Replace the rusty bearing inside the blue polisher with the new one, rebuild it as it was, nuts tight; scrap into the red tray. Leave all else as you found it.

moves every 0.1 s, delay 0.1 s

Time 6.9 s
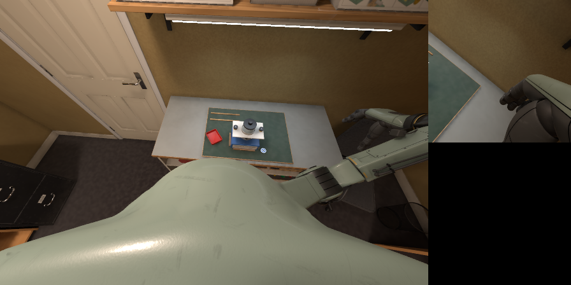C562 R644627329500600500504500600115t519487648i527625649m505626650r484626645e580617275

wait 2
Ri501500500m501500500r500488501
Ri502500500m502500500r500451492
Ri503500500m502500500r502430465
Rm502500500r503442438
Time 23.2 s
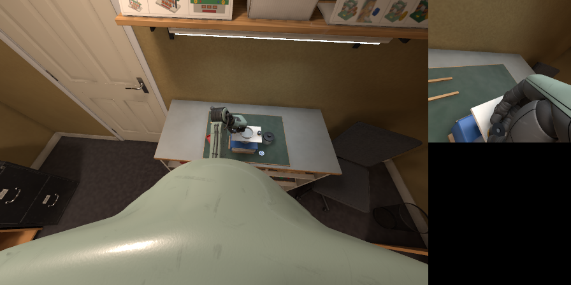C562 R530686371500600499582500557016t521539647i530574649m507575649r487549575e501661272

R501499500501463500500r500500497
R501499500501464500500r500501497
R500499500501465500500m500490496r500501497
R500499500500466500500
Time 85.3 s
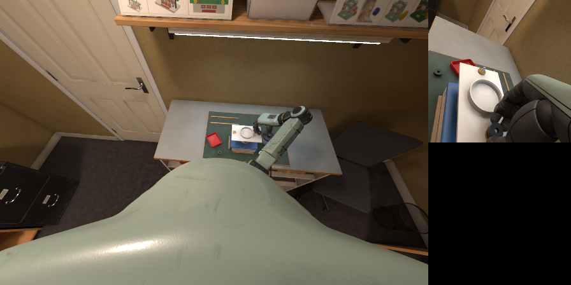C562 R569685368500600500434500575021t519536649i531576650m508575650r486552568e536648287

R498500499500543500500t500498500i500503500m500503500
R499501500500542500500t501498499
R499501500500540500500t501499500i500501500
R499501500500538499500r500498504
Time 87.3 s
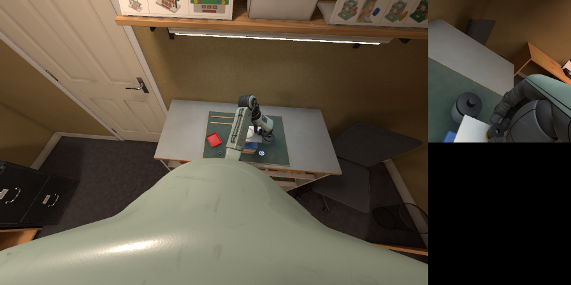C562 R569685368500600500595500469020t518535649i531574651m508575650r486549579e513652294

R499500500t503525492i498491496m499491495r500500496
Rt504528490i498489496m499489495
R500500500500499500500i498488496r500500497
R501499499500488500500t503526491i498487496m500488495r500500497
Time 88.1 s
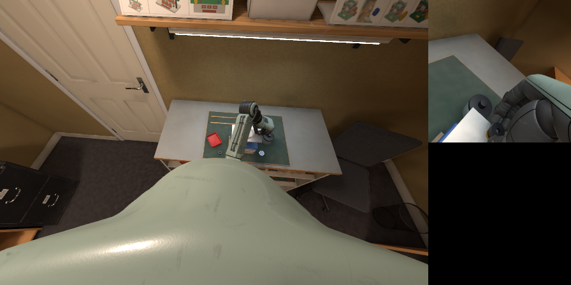C562 R568685368500600500598500518017t519538649i531574650m508575649r486550571e512657282

R501499500500462500500r500501497
R501500500501464500500
R501499500501464500500
R501499500501465500500i498488496r500501499
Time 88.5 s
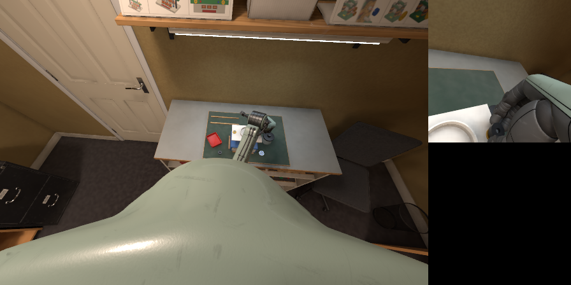C562 R568685368500600499573500568017t519538649i531573650m508575649r486551568e513660274

R501500500501465500500
R501499500501465500500
R501499500500465500500
R500499500500465500500
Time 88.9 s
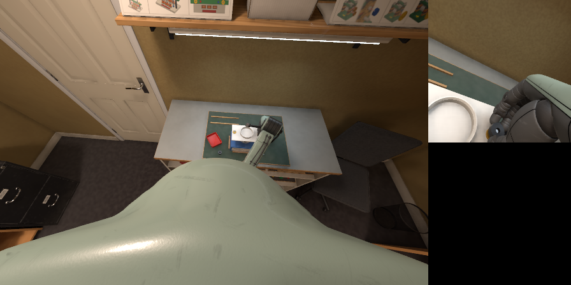C562 R569685367501600500528500596017t519538649i531573650m508575649r486551568e518659273

R500499501500465501500
R501499501500463501500
R501499500500461501500
R500499501500460500500
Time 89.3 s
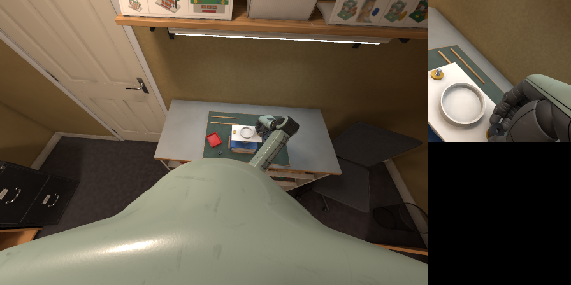C562 R569685367500600500473500596017t519538649i531573650m508575649r486551568e527655279

R500499501500458500500
R500499501499458501500t501516495i499493497m500493497
R500499501499460501500t500503500i500499500m500499500
R500499501500473501500t500499500i500501500m500501500
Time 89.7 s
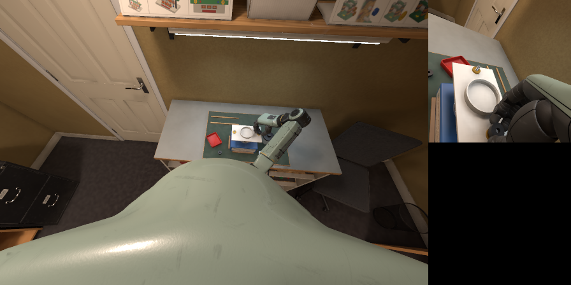C562 R569685368500600501422500562018t519537649i532574650m508575650r486551568e539645291

R499499500499503500500
R499500499499529500500i499500500m500501500
R499500498500540500500t500500499i500501500m500501500
R499500499500543500500t500498500i500503500m500503500
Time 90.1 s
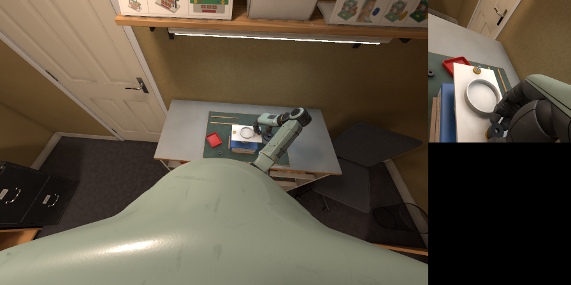C562 R569685368500600500443500582021t519536649i531576650m508577650r486551568e534650285

R499500500500542500500t500497500i500503500m500503500
R499501501500540500500t500498500
R499501500500539500500m499500500r500498504
R500500500500538499500t501500500m500499500r500497507
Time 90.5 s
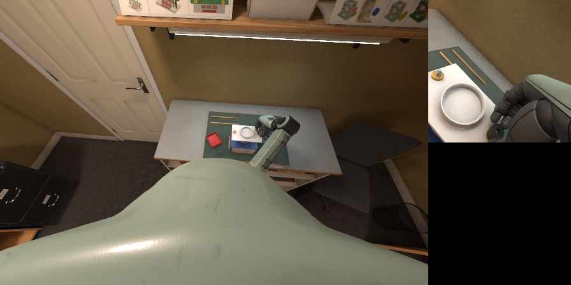C562 R569685367499600500501500600026t518533649i531578650m508579650r486551569e522657275

R499500500500536499500r500497508
R499500500500535499500r500499507
R499501500500535499500
R499501500500534500500r500500503
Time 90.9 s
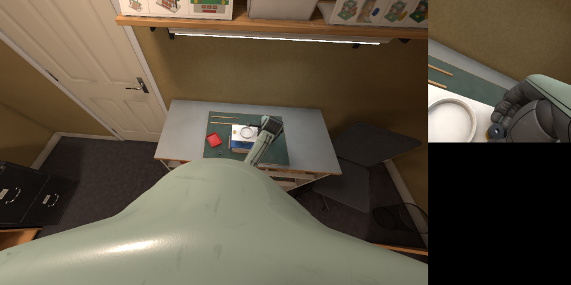C562 R569685367500600500553500585026t519533649i531578650m508578650r487548578e515660272

R500501501500534500500
R500501501499535499500r500500501
R499500501499535499500
R499500501499536500500
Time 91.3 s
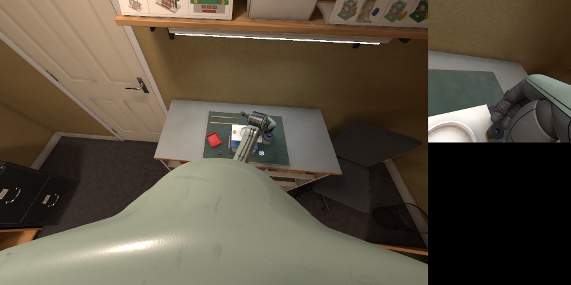C562 R568685368500600501589499546026t519533649i531578650m508578650r487548580e512659276

R500501500499539500500
R500501501499540500500t500502500i500497500m500498500
R499500501499539500500t500505500i500494500m500495500
R499500501499533500500t500505500i500494500m500495500
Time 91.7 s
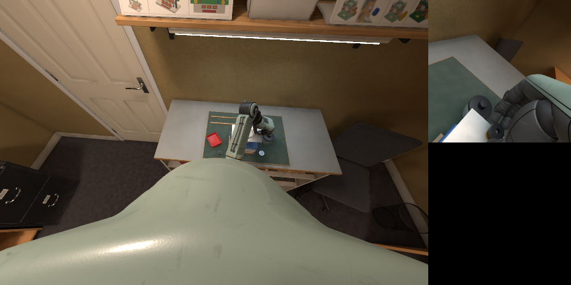C562 R568685368500600501599500489021t519535649i531576650m508576650r487548580e512654288

R500500500499506500500t500505500i499495500m500495500
R500500499498477501500t502509497i499496498m500496498r500500499
R499500499499463501500t503518494i498492497m499493496r500500497
R500500499500459500500t503525491i498488496m499489495r500500496
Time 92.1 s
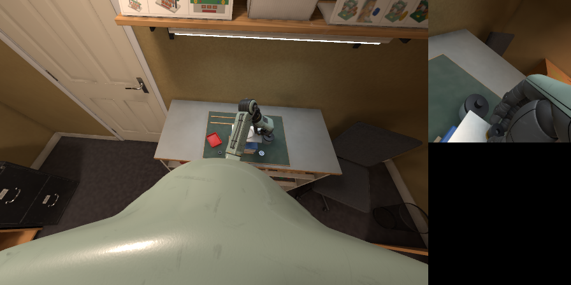C562 R568685368500600500600500507017t520538648i531573650m508574649r486548578e512656285

R500499499500460500500t501524492i498488496r500500496
R500499500500462500500t501524492i498487496r500500497
R500499500500463500500i498487495m500489495r500500497
R501500499501464500500r500501497
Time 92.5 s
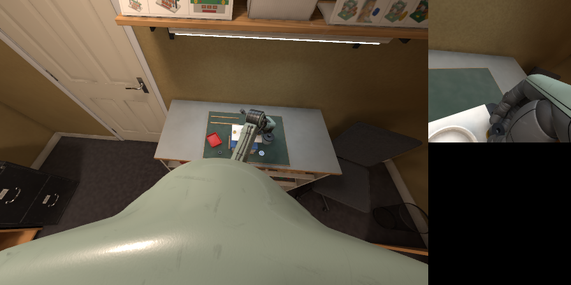C562 R568685368500600499579500561015t520539648i531572650m508574650r487548574e512660275

R501500499501465500500
R500500500500466500500i497488496r500501497
R500500500500465500500
R501501500500465501500r500501497
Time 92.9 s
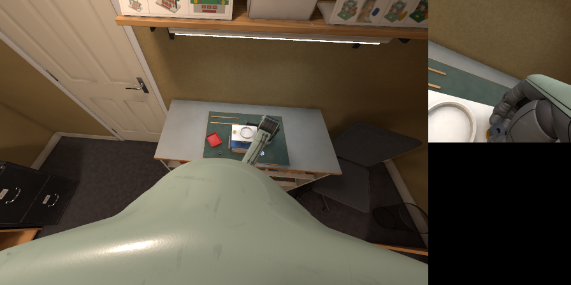C562 R568685368501600500538500593015t520539648i531572650m508574649r486549570e516660272

R501500500500465501500
R501500500500464501500
R501500500500462501500r500502499
R501500500500461501500
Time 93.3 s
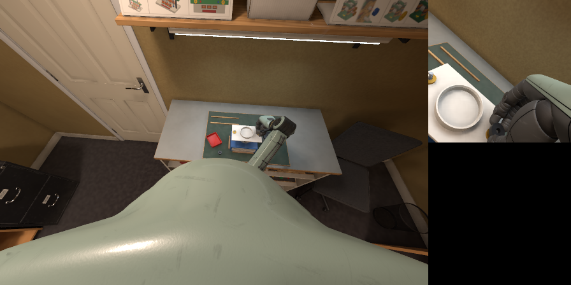C562 R569685368501600500484500599015t520539648i531573650m508574649r486551568e525656277

R500500500500459500500
R500499500500457500500
R501499500499458501500
R501499500499460501500
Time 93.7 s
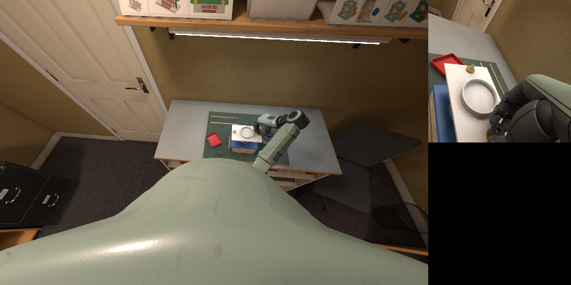C562 R569685367501600500429500570015t520539648i531573650m508574649r486552568e537647288

R500498501500471501500
R500497501
R499497500499497500500
hold
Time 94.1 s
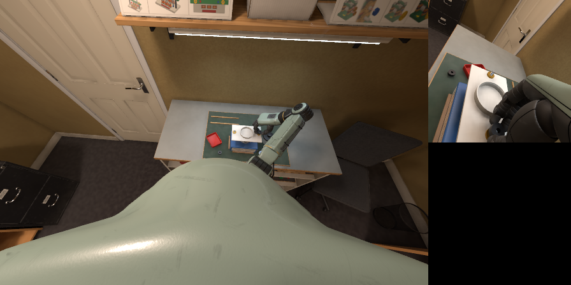C562 R569684368500600500413500549015t520539648i531573650m508574649r486552568e541642294

hold
R500499500t501524492
R500495500
R500491500
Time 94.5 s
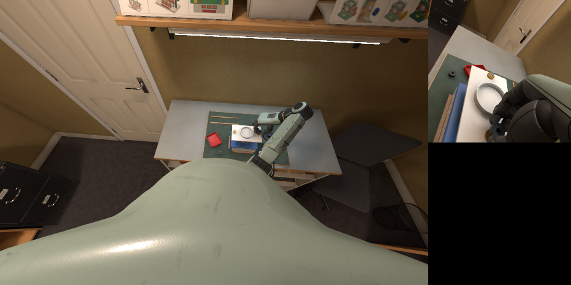C562 R569683367500600500413500549015t519539648i531572650m508574649r486552568e542642294

R500488500
R501488499500501500500
R505489496500506500500
R510491492500510500500
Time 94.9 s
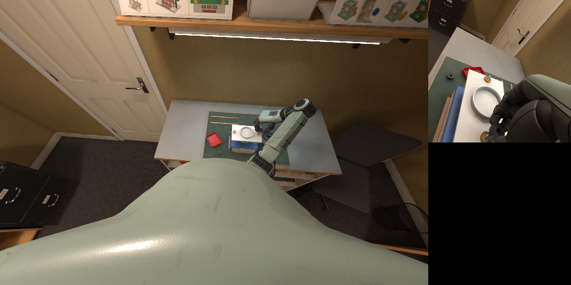C562 R570678367500600500415500553015t519539648i531572650m508574649r486552568e542642294

R517498487500514500500
R523506483500517500500
R524513482500517501500
R523515482500517500500
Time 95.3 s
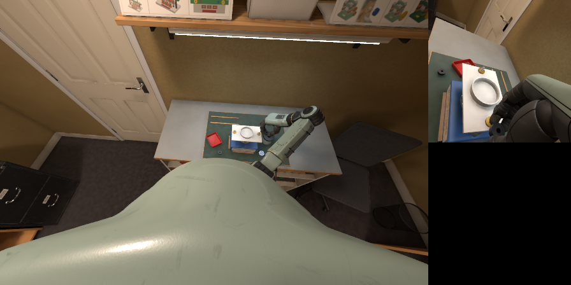C562 R579680360500600500430500571015t519539648i531572650m508574649r486552568e543645287

R521517483500517500500
R520519485500518499500
R519522486500518499500
R517523487500517499500
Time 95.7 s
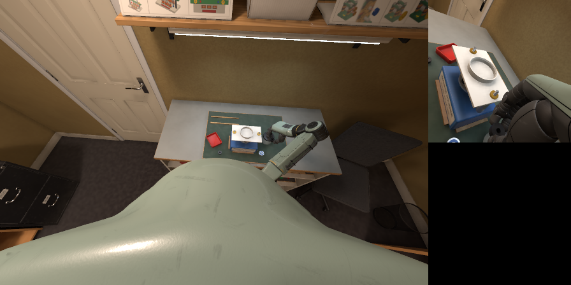C562 R588688353500600500451500587015t519539648i531572650m508574649r486552568e541650279

R514526489500517500500
R512528491500517500500
R510529493500517499500
R507530494500518499500
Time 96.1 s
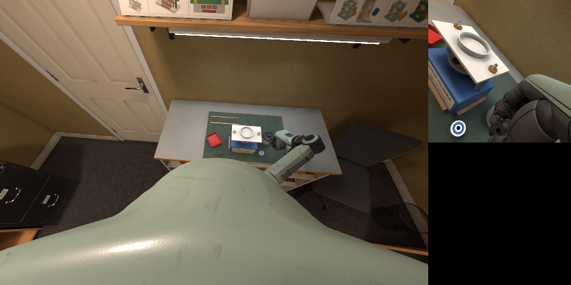C562 R593700349499600500476500597015t519539648i531572650m508574649r486552568e536654273

R505531495500518499500
R504532497500517499500
R502532498500517499500
R501530499500516499500
